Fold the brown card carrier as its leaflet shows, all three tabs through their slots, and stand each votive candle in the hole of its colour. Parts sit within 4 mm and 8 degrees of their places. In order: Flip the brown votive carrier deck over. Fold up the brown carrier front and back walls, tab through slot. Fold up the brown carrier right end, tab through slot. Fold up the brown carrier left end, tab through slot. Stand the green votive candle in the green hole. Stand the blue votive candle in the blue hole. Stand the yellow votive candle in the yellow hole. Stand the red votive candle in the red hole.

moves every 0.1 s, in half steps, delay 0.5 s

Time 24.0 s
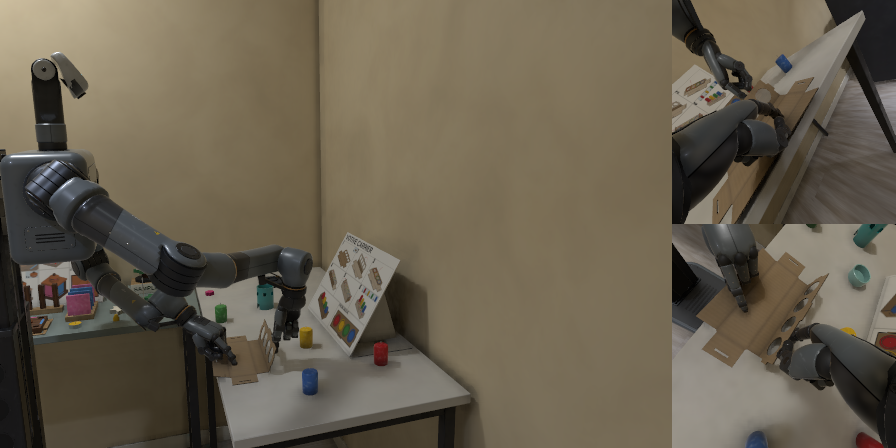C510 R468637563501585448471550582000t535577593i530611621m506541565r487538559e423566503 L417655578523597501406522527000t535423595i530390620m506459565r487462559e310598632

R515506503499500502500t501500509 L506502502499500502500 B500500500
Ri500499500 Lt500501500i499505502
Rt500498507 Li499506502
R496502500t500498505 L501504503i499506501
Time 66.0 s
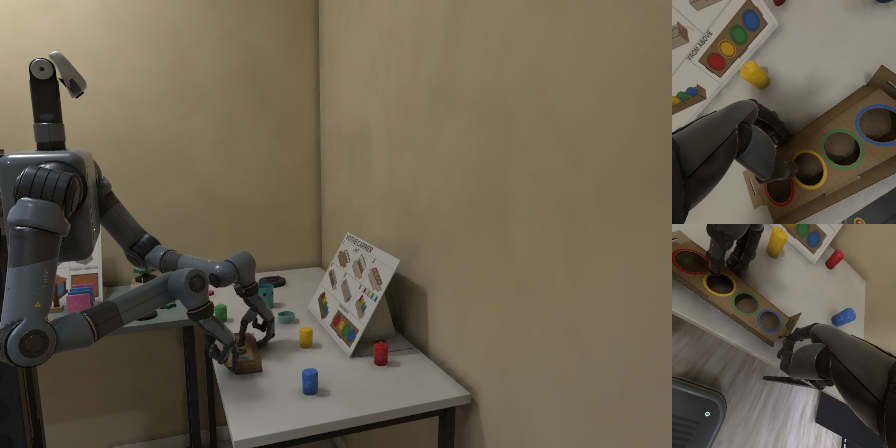C510 R423641546470595492593531520000t535578595i529607621m506540565r487537559e352597482 L439647597463592492410462477036t514480624i526428625m506428624r487460566e353589633

R489464495503484492500i500497501 L499530490500498496500t512473493
R484478506502474489500 L500528493498498499500
R486496510504470486500 L499526502498498503500
R488508511506468487500 L501522506498498506500
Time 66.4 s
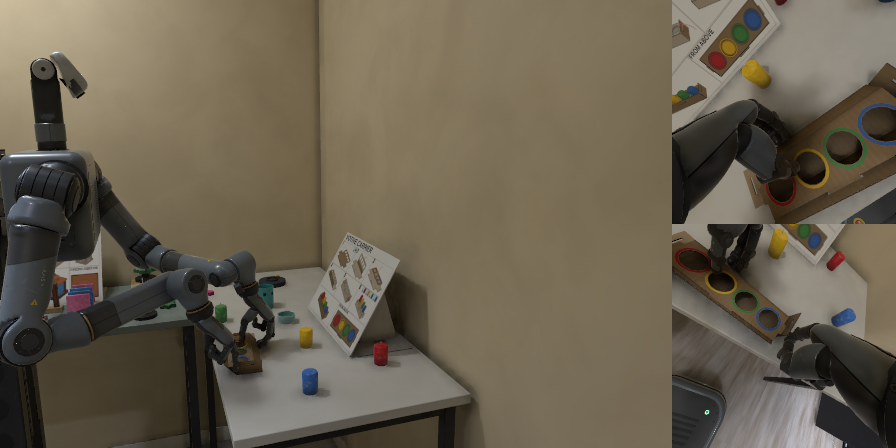C510 R423640542470595492592531523000t535578595i530613620m506540565r487538559e350595478 L439647598463592491410462477036t518481624i526428625m506428624r487460566e353589634

R491510511507466485500 L499518509499498509500t509475494m500500501
R490510512505466484500 L500514514497498515500
R489510514505466484500 L500512519495498518500t505480494
R490508515505466484500 L499512516496498514500t502484495
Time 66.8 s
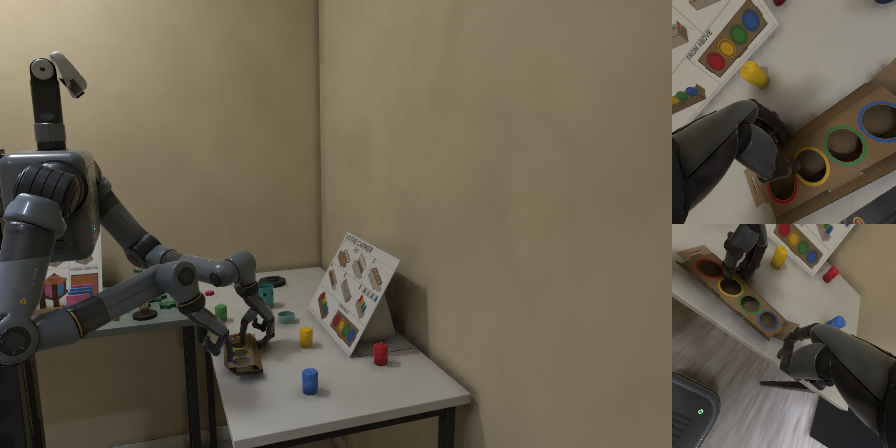C510 R420634541478597490590525536000t535578595i530611620m506540565r487537559e347592472 L439647597461592491411460478034t519479624i526428625m506428624r487460566e354589633

R491508518505466484500 L498512511t499489497
R491508518505468484500 L495510508502498501500t497493498
R490508515506468487500 Lt495495499m500500501
R492508516504468486500 L496512507t494498499
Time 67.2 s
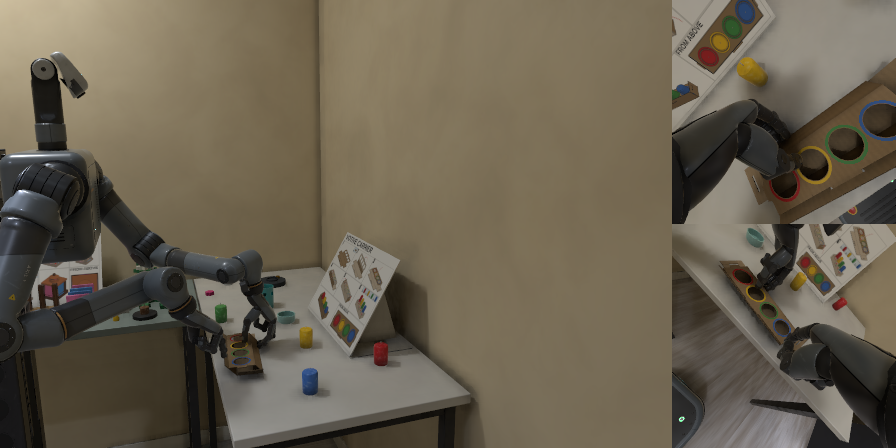C510 R417636543491599490580513558000t535578595i530611620m506540565r487537559e345587464 L439647598452587489415451480026t528470623i526428625m506427624r487460566e358587632

R494508517505466484500 Lt493501500m500501501
R493510522505466484500 L497512505t493503500
R493510526507468485500 Lt493504501
R490512541507470485500 L497510501t492504500m500498501
